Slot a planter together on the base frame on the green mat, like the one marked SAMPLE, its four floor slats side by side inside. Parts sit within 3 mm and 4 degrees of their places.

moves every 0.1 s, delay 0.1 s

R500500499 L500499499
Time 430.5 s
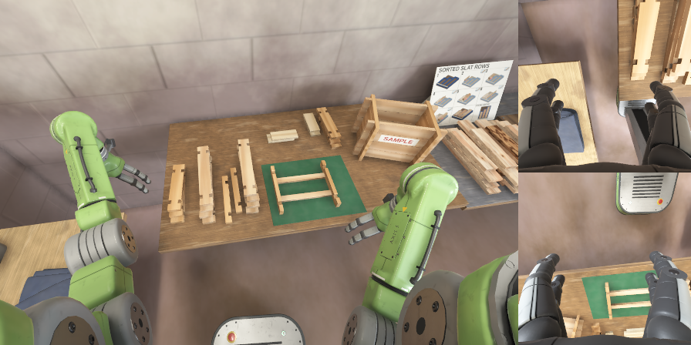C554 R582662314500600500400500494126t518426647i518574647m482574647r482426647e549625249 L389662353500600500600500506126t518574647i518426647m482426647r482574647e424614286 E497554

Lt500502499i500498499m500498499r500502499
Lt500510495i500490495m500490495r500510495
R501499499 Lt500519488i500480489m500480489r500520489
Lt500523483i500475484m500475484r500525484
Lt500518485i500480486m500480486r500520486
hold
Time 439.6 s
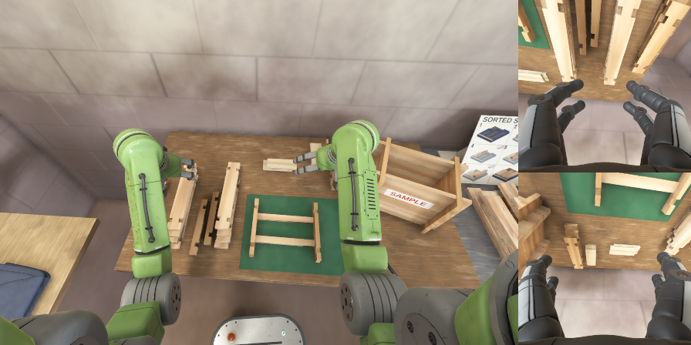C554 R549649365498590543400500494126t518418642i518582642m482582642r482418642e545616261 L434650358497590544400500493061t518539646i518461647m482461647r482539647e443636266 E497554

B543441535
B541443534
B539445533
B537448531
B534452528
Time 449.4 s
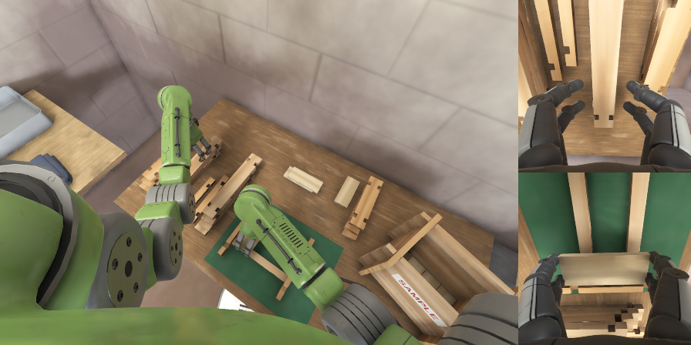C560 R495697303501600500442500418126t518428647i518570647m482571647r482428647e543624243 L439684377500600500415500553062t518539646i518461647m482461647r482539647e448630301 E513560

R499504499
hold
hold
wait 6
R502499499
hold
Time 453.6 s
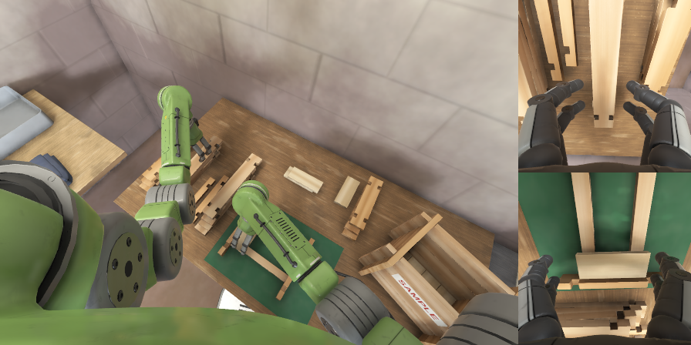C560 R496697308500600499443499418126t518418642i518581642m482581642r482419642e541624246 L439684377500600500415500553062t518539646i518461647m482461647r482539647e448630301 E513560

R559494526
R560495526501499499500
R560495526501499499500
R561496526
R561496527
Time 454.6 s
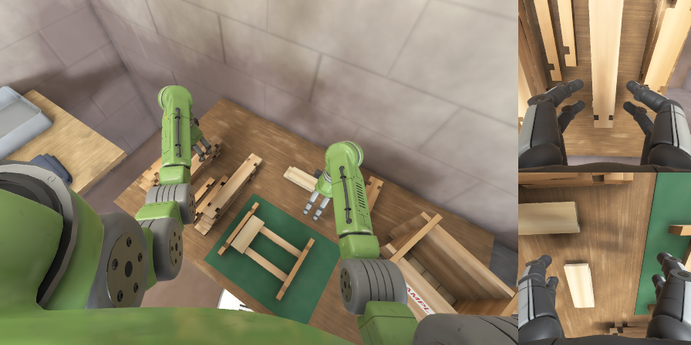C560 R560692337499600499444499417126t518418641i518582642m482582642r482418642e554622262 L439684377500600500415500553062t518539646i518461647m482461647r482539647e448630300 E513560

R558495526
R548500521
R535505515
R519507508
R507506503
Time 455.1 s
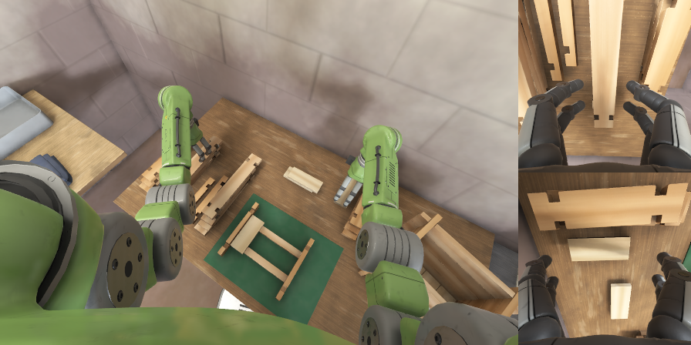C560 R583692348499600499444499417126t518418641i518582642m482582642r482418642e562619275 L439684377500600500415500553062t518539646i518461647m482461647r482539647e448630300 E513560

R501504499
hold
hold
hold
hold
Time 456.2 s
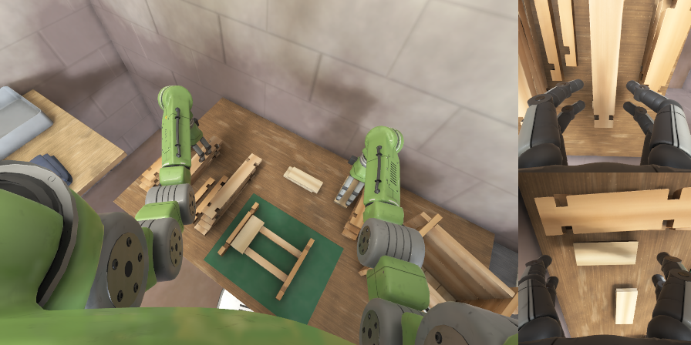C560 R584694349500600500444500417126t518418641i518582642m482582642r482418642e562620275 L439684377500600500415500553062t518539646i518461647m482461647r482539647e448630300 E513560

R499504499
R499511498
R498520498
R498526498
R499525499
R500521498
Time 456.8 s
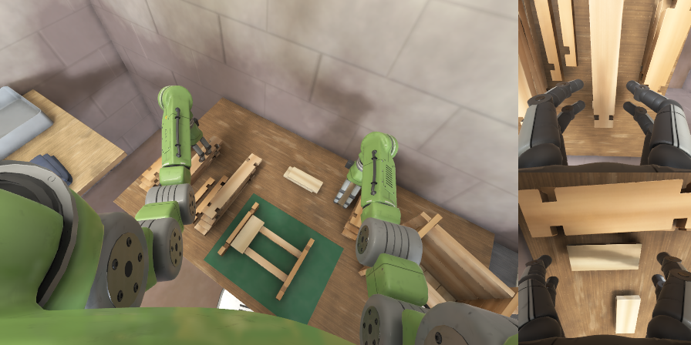C560 R583703348500600499444499417126t518418642i518582642m482582642r482418642e562622276 L439684377500600500415500553062t518539646i518461647m482461647r482539647e448630300 E513560

R500513498
R500507498
R500502499
hold
hold
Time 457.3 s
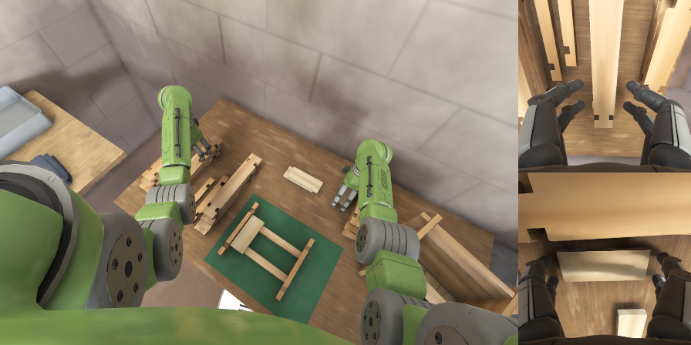C560 R583708348500600500444500417126t518418642i518582642m482582642r482418642e563623277 L439684377500600500415500553062t518539646i518461647m482461647r482539647e448630300 E513560

Rt500505503i500498501m500498501r500505502 L509499497t500503500i500497500m500497500r500503500
R500500499t500507505i500496503m500496503r500507504 L521500495t500508500i500491500m500491500r500509500
Rt500506504 L539500493t500513500i500486500m500486500r500514500
Ri500496503m500496503r500504503 L554500491t500517500i500483500m500483500r500517500
Rt500503501i500494503m500494503r500506502 L562500489t500518500i500482500m500482500r500518500
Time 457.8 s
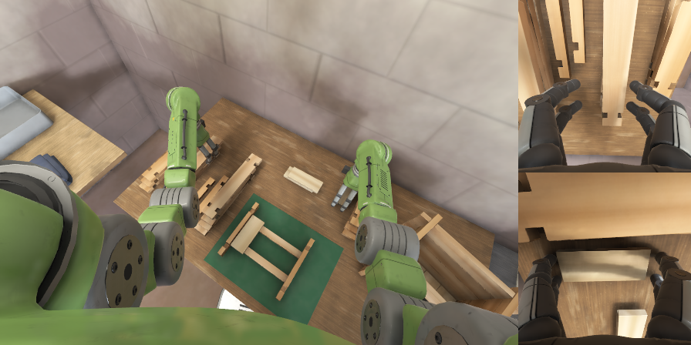C560 R583708348500600500444500417126t518424646i518579644m482579644r482424646e563623277 L450684375499600500415499553081t518549647i518452647m482452647r482548647e454631297 E513560

Ri500493502m500493502r500507501 L564501488t500518500i500482500m500482500r500518500
Rt500502500i500493501m500494501 L565501488t500514500i500481499m500481499r500518499
Rt500502500i500498501r500499500 L565502488t500516497i500482496m500482496r500518496
Rt500503500m500500501 L565501489500501499500t500514496i500487495m500487495r500514495
Rt500499500i500496501m500496501r500504501 L565501489t500510496
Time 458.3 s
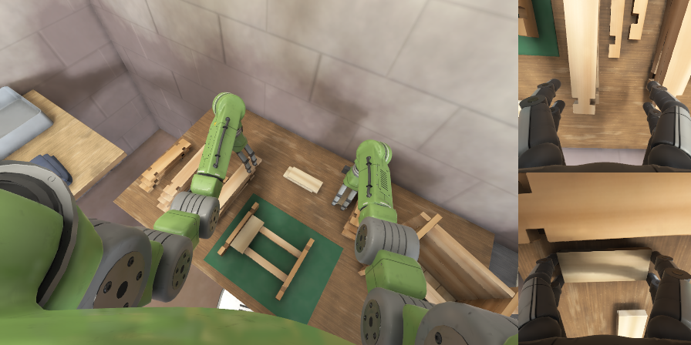C560 R583708348500600500444500417126t518427646i518573646m482573646r482427646e562623277 L484685370499600500415499553126t518575645i518424645m482424645r482576645e465631295 E513560

R500497499t500503502i500488503m500488504r500512503 L564501489t500506497
R500493499t500508503i500481504m500480505r500519504 L564501488i500498499m500498499e527493506
R499486498t500513504i500480505m500479505r500523505 L565500488t500500499e529491508
R496480495i500481504 L564500488t500499500e531487509
R487478486m500481504 L564500489e533482510
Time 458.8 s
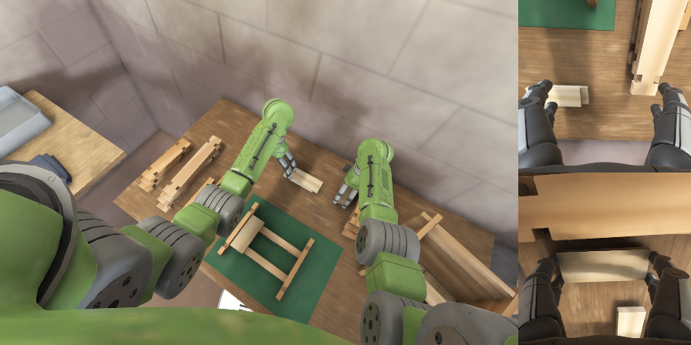C560 R583704348500600500444500417126t518428647i518570647m482570647r482428646e561622274 L517685364499600500416499554126t518583642i518418642m482418642r482582642e480625298 E513560

R476480475 L561501489500501499500e534480510
R467483464 L550504490
R461486459 L536507492
R457488455 L518509496
R456489455498501500500 L505507499
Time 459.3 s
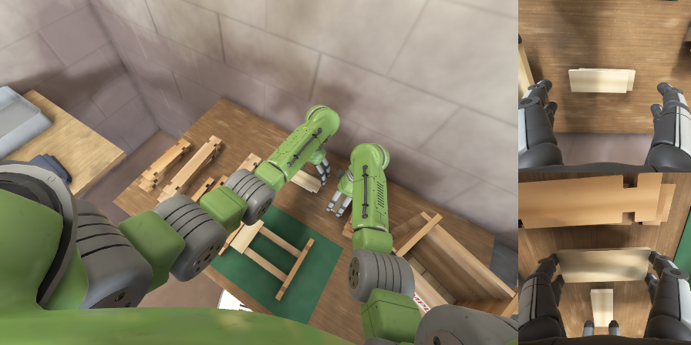C560 R570696335500600501444501417126t518428647i518570647m482570647r482428646e554625259 L542688360498600499416499555126t518582642i518418642m482418642r482582642e493618301 E513560

R456490455 L499504500
R457492456
R458497455499500501500
R458501455
R457504454
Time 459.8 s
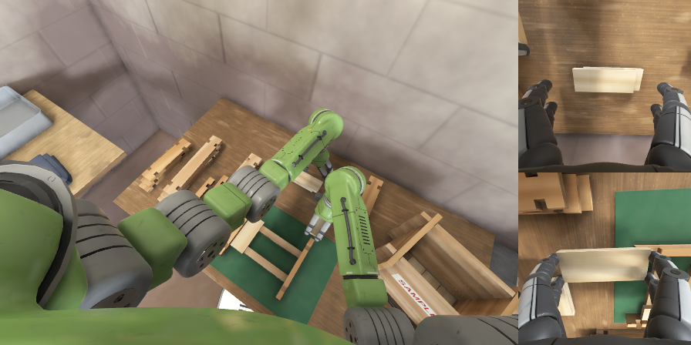C560 R549691313501600501444501417126t518428647i518570647m482570647r482428646e550623235 L544690360499600500416500555126t518582642i518418642m482418642r482582642e494617302 E513560

R456505455
R457506455499501501500r500524505e515501472 Le500499501
R459506457e518508478 Le500498501
R467509464e517511486 Le500497501
R477512475e512510493 Le500497501
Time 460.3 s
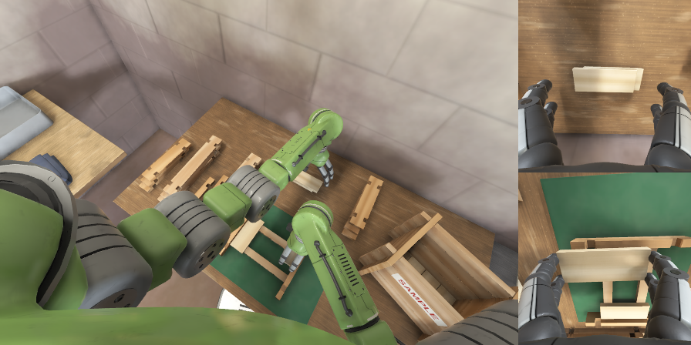C560 R526693288501600501443501418126t518428647i518570647m482571647r482429646e558624218 L544690360499600500416500555126t518582642i518418642m482418642r482582642e494616303 E513560

R487512486e506508498 L499500499
R494509494e502507500 Le500500500
hold
hold
R499500499
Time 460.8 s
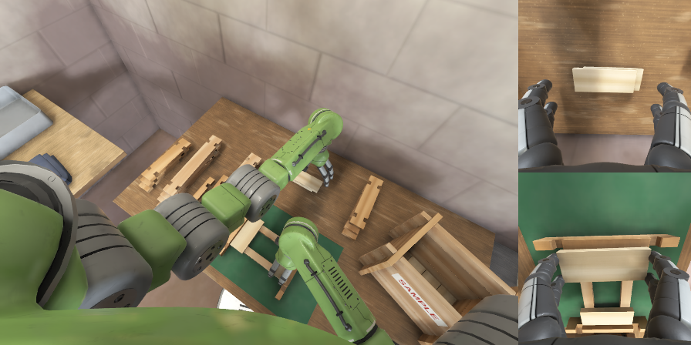C560 R521697283500600500443500418126t518428647i518570647m482571647r482429646e559626217 L544690360499600500416500555126t518582642i518418642m482418642r482582642e494616302 E513560

hold
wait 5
R498500499 L498499500
hold
hold
hold
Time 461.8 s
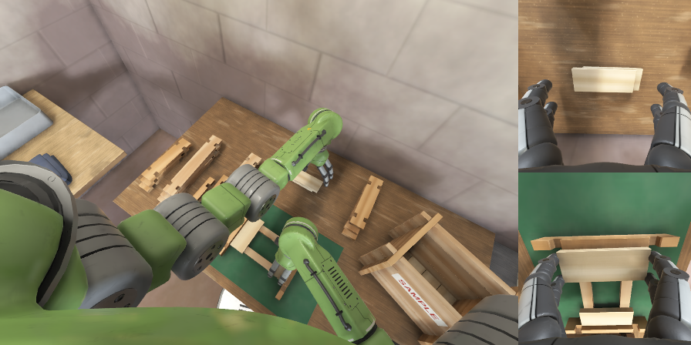C560 R521698283500600499443500418126t518428647i518570647m482571647r482429646e559626217 L544690360499600500416500555126t518582642i518418642m482418642r482582642e494616303 E513560

R497502500 L499505498
R494504500500501500500i500482504m500482504r500525505 L499511498
R495506499 L498520498
R497507499 L498526498
R499507499 L498527498
R500507499 L499521499
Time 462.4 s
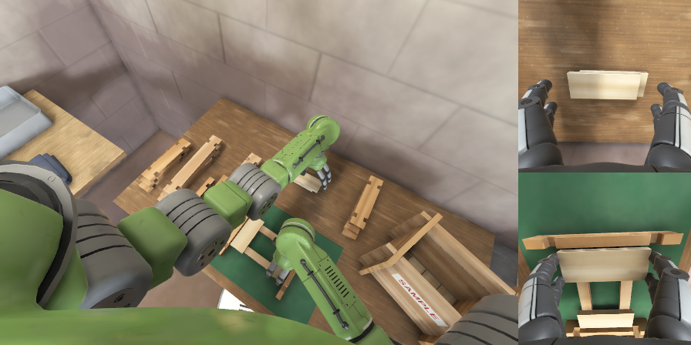C560 R520701283500600499442500418126t518428647i518570647m482571647r482429647e559627218 L544699360499600499416500555126t518582642i518418642m482418642r482582642e496615304 E513560

R500506499 L499513499
R500504499 L499507499
R500503499
R500502499 L499500499
R500502499
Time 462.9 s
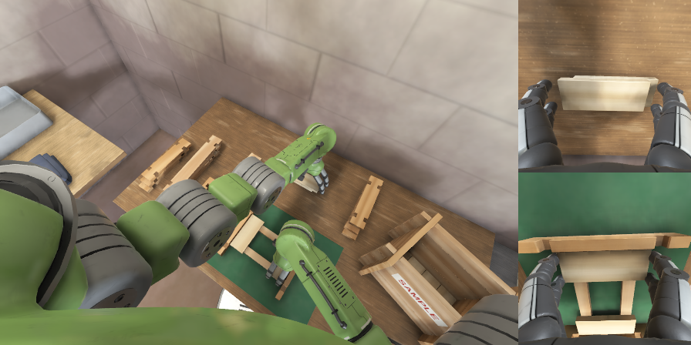C560 R520703283500600499442500418126t518428647i518570647m482571647r482429647e559628218 L543704360499600500416500555126t518582642i518418642m482418642r482582642e497613306 E513560

R499502499
hold
hold
R500500499t500508502i500486503m500486503r500519504 L499500499t500497502i500503502m500503502r500496502
R500499499t500503501i500495501m500495501r500506502 Lt500495503i500505503m500505503r500494503
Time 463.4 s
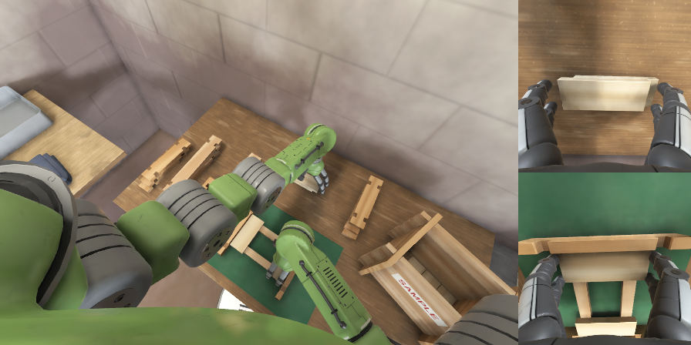C560 R520704283500600499442500418126t518428647i518571647m482571647r482429647e559628218 L543704360499600500416500555126t518582642i518418642m482418642r482582642e497613306 E513560

Rt500499500i500501500m500501500r500499500 Lt500495503i500505503m500505503
Rt500498500r500498500 Lt500496502i500506503m500506503r500496503
Rt500498500i500501501m500501501r500498501 Li500505502m500505502r500496502
Rt500498499i500502500m500502500r500498500 Lt500498501i500505502m500505502r500496502
Rt500495497i500506498m500506498r500495498 Lt500498501i500504501m500504501r500494501
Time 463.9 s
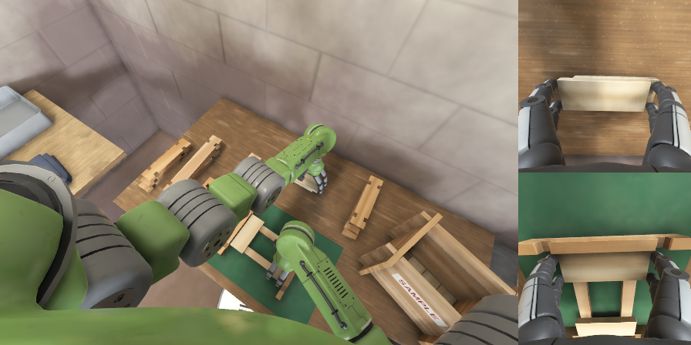C560 R520704283500600499442500418126t518425647i518573646m482574646r482426647e559628218 L544705360499600500416500555126t518576645i518425646m482425646r482575646e497613306 E513560

Rt500493496i500508496m500508496r500492496 Lt500497501i500506500m500506500
Rt500494496i500507496r500493496 Lt500496501i500503500m500503500r500499500
Lt500496500i500500501m500500501
L499496499t500497502i500507503m500507503r500491503
L499493499t500493503i500516504m500516504r500484504
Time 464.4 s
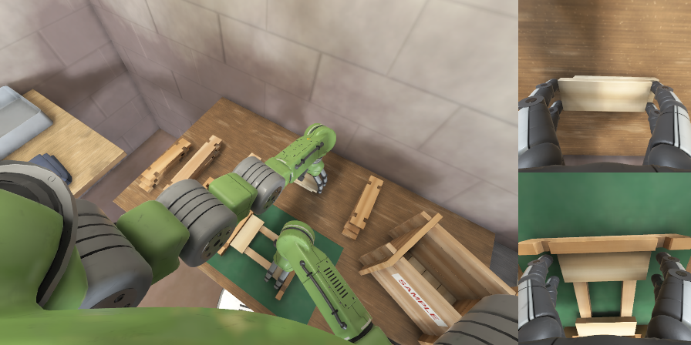C560 R520704283500600499442500418126t518418642i518581642m482582642r482418643e559628218 L543704360499600500416500555126t518572646i518427646m482427646r482573646e497613305 E513560

L499486498t500488505i500525505m500525505r500478505
L496480495500498500500t500487504i500522504m500522504r500478505
L490476487500492500500i500520504m500520504r500477505
R499499499 L482477477500485500500
R498495499 L474479467500480500500
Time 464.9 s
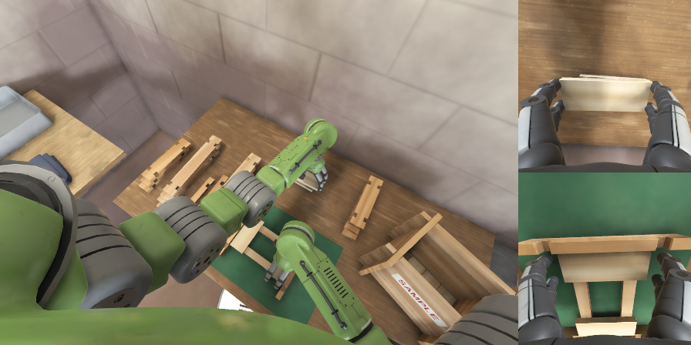C560 R520704283500600499442499418126t518418642i518582642m482582642r482418642e559628218 L540695355500600500411500546126t518573647i518431647m482430647r482572646e490622297 E513560

R499490500 L469480461499476500500
R502480503500503501500 L467481458499474500500
R508472509498506501500 L467482458499473500500
R518467520496512503500 L468483459499473501500
R528469531494518505500 L468483459498473501500
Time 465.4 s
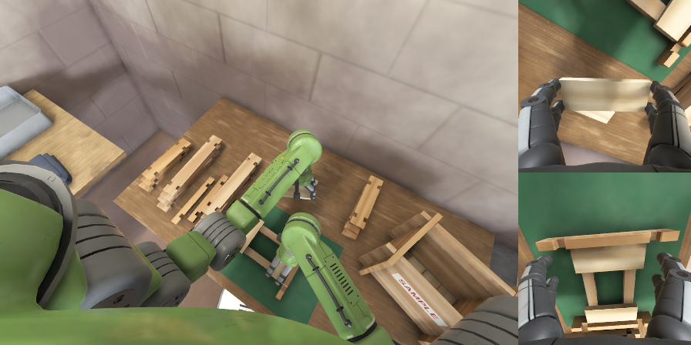C560 R523695286498600498438497422126t518418642i518582642m482582642r482418642e558626218 L526686337501600501400501507126t518573647i518431647m482430647r482572646e476631281 E513560

R536477540493522507500 L468482459498473501500
R540486545493524508500 L468483459499473501500e470501467
R543491546494524508500 L468484460499474501500
R543492546495524508500 L469488460498474501500
R541485544496524508500 L474500462498473500500
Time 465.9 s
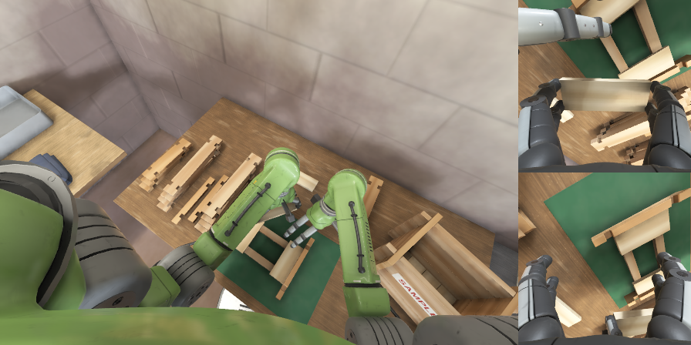C560 R542686307481598490414478454126t518418642i518582642m482582642r482418642e550624234 L510677317500600501408501461126t518573647i518431647m482430647r482572646e460632263 E513560

R537477538497523508500 L479515466499473501500
R528477528498518507500 L483531470499474501500
R518483517499511504500 L486540474499475500500
R507491508500505502500 L490540480499480500500
L493533486500486500500
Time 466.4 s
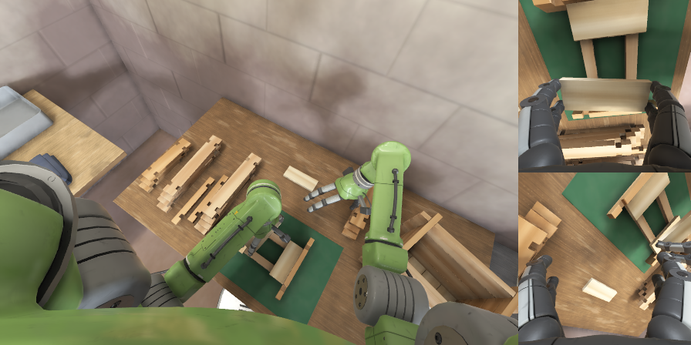C560 R556676323466594493408465483126t518418642i518582642m482582642r482418642e555618253 L500691300500600499438500422126t518573647i518431647m482430647r482572646e445633247 E513560

L496522492500493500500
R500499499 L498512496
L499505499
hold
hold
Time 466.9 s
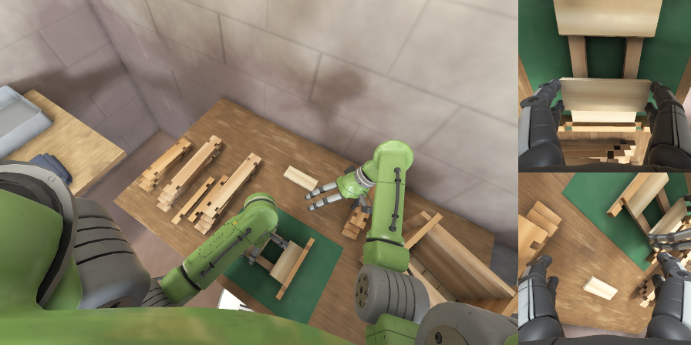C560 R556676323466594494408465483126t518418642i518582642m482582642r482418642e556618253 L499698299500600499443499418126t518573647i518431647m482430647r482572646e444634246 E513560

Lr500476505
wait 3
L501501498
L503503497500499500500
L502505497
L501507498
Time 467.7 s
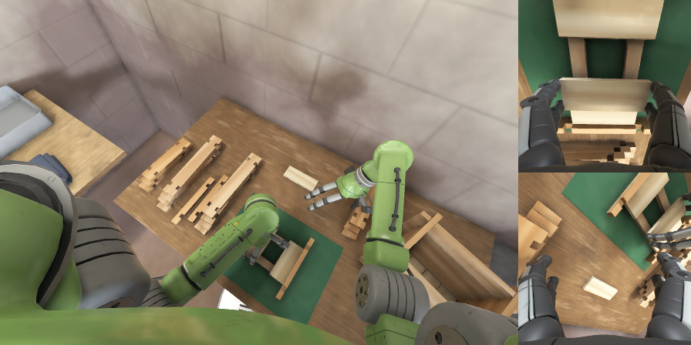C560 R556676323466594494408465483126t518418642i518582642m482582642r482418642e556618253 L500699298500600499443499418126t518573647i518430647m482430647r482572646e444634246 E513560

L500507499
L499507499
L498506500
L498505500
L498503500
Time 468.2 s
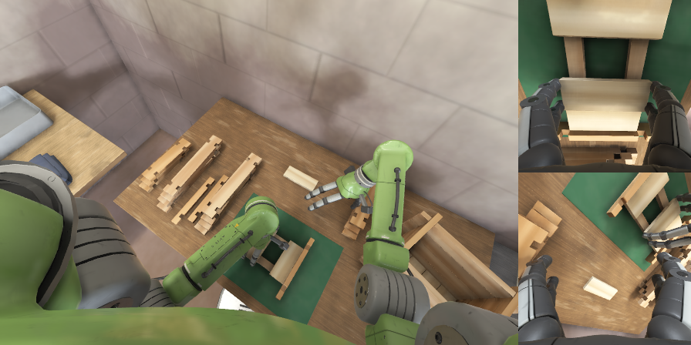C560 R556676323466594494408465483126t518418642i518582642m482582642r482418642e556618253 L500703298500600499443499418126t518573647i518430647m482430647r482572646e444635246 E513560

hold
L499501500
L500502500
hold
L500500499
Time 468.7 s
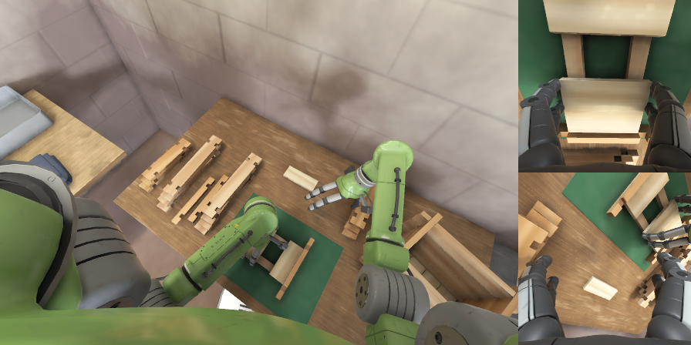C560 R556676323466594494408465483126t518418642i518582642m482582642r482418642e556618253 L500704299500600499443499418126t518573647i518430647m482430647r482572646e444635246 E513560

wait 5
L500501499
hold
Lt500489503r500475505
hold
R499500500500501499500 Lt500491502i500515503m500515503r500481504
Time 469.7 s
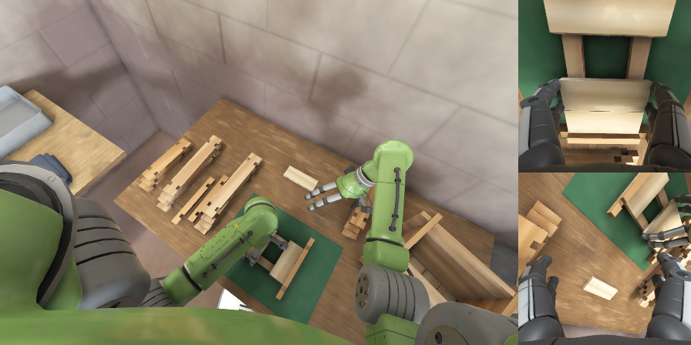C560 R556676323466594494408465483126t518418642i518582642m482582642r482418642e556618253 L500704299500600499443500418126t518573647i518430647m482430647r482572646e444635246 E513560

R497502505500504498500 L500500499t500497501i500505501m500505501r500494502
R494504512501507497500 L500499499t500501500i500499500m500499500r500501500
R490507523501513494500 Lt500502500r500502500
R486509532501518492500 Lt500502500i500499501m500499501
R484511537500521490500 L499496499t500502499i500498501m500498501r500502500
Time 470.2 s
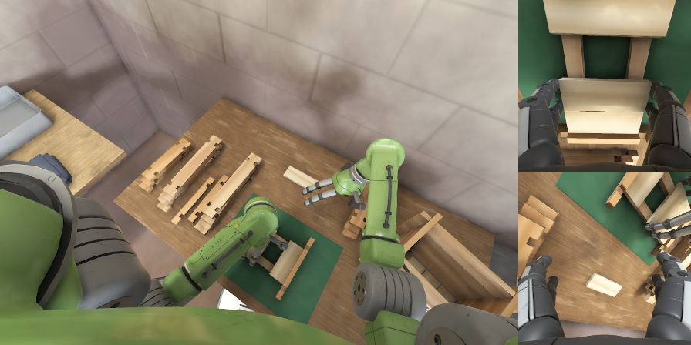C560 R553679330472596498404471496126t518418642i518582642m482582642r482418642e554619257 L500704298500600499443499418126t518575647i518428646m482428646r482574646e444635247 E513560

R483512539499522489500 L499491500t500505497i500493498m500493498r500505498
R482512540499523489500 L498483504501502499500t500507496i500491496m500491496r500508496
R482512541499523490500 L495477510502504499500t500505496i500493495r500506496
R483512540498523490500 L489476523503509498500m500496497
R484512538498521491500 L482479536505514496500i500498498
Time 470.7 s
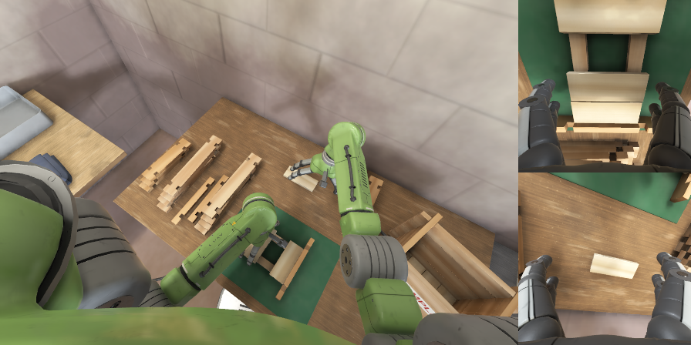C560 R546685349488599502406488531126t518418642i518582642m482582642r482418642e551618271 L499698300501600501441501419126t518581643i518420644m482420644r482581643e444634246 E513560

R487513531498517493500 L478481546506518494500m500499499
R491514521499512495500 L477482550506520494500
R495512510500507497500e496496512 L476482551506521494500e518508517
R499509502e498503505 L476482551506521493500e510505513
L476482551506520493500
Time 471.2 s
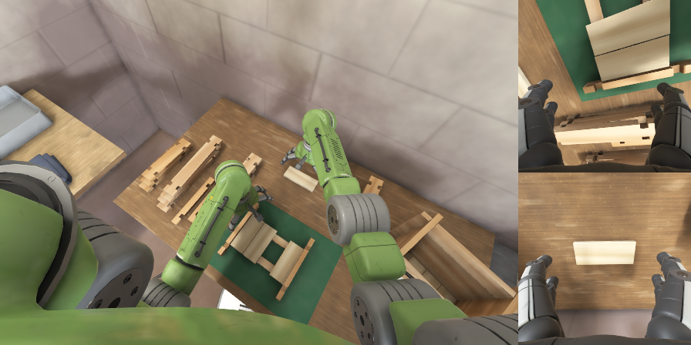C560 R540692362500600499417500555126t518418642i518582642m482582642r482418642e546612287 L487686326514599508418517445126t518582642i518418642m482418642r482582642e452635250 E513560

R501500499 L476480552505520493500
R500500499 L476482552504520493500
L477483548503518493500
L482487537502514494500
L489491523502509496500
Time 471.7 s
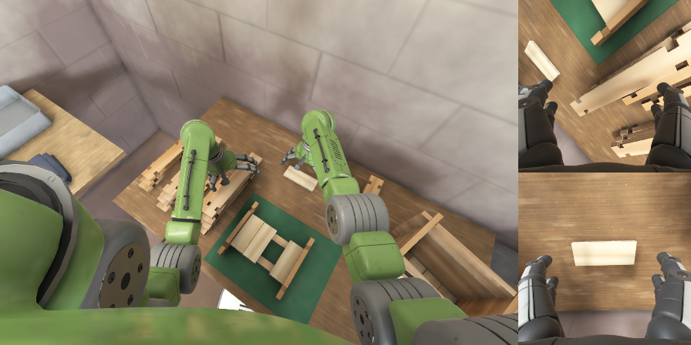C560 R540692363500600500417500555126t518418642i518582642m482582642r482418642e546613287 L477678350530595507408530475126t518582642i518418642m482418642r482582642e454633270 E513560

L495495510
L499497502501501500500
hold
L501499498
hold
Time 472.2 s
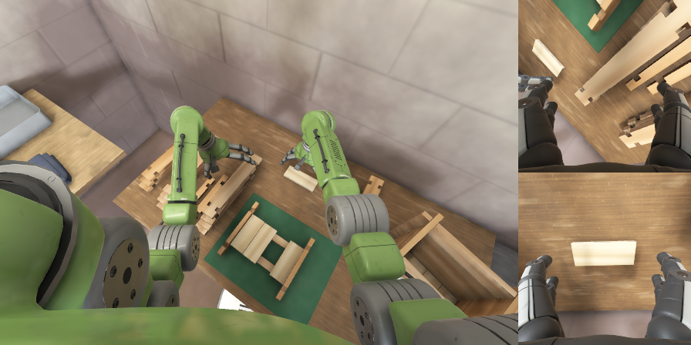C560 R540692363500600500417500555126t518418642i518582642m482582642r482418642e546613287 L474676356534594506407534484126t518582642i518418642m482418642r482582642e453631277 E513560

hold
R501500499
L501499499
hold
hold
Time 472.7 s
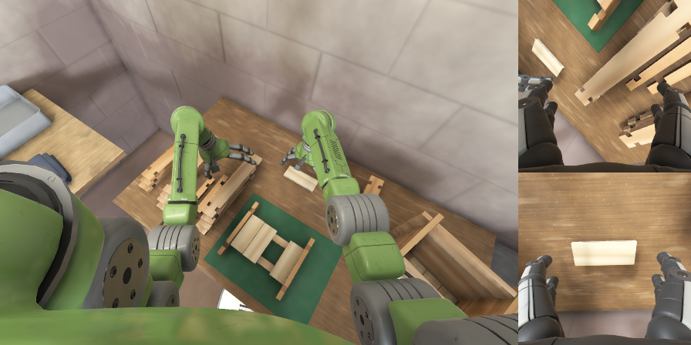C560 R541693362500600500417500555126t518418642i518582642m482582642r482418642e546613287 L474676356534594506407534484126t518582642i518418642m482418642r482582642e453631276 E513560

R501499499 L501499499
hold
R500502499
R500507498
R500514497
R500523497
